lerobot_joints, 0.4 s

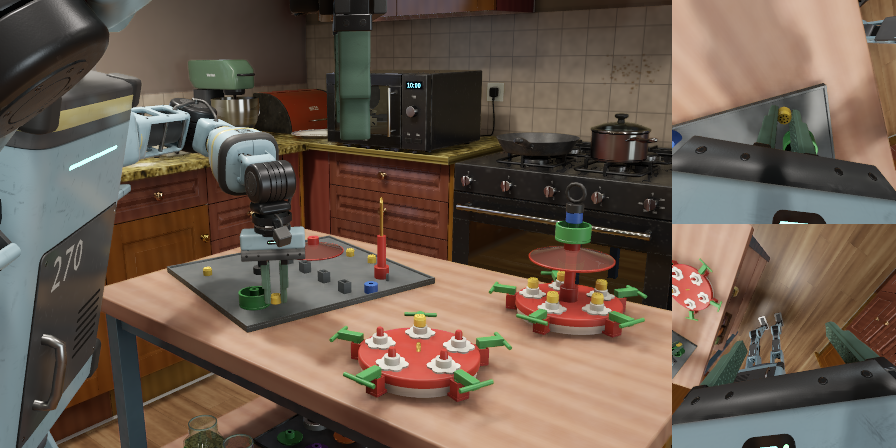R joints 140 45 -89 91 118 -115 52, 422 -265 424, 0 0 -100, 0 -100 0, 110. L joints 106 77 -109 135 77 -77 152, 308 329 50, 1 0 -100, -100 -4 -1, 17. Torso joints 490. Base. Camera 399 -795 473, 2 97 -25, 100 -2 -2
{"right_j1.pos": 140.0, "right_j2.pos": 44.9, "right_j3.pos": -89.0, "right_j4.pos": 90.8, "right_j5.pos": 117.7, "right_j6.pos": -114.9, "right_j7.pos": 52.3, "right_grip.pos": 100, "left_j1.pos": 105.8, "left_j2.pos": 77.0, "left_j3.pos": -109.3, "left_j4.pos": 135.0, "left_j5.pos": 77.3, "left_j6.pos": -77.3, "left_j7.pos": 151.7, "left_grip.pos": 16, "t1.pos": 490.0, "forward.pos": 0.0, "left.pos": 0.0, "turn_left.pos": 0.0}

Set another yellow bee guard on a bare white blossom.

{"right_j1.pos": 140.0, "right_j2.pos": 44.9, "right_j3.pos": -89.0, "right_j4.pos": 90.8, "right_j5.pos": 117.7, "right_j6.pos": -114.9, "right_j7.pos": 52.3, "right_grip.pos": 100, "left_j1.pos": 107.5, "left_j2.pos": 58.7, "left_j3.pos": -106.1, "left_j4.pos": 124.4, "left_j5.pos": 83.6, "left_j6.pos": -78.4, "left_j7.pos": 148.8, "left_grip.pos": 0, "t1.pos": 490.0, "forward.pos": 0.3, "left.pos": -0.1, "turn_left.pos": 0.0}
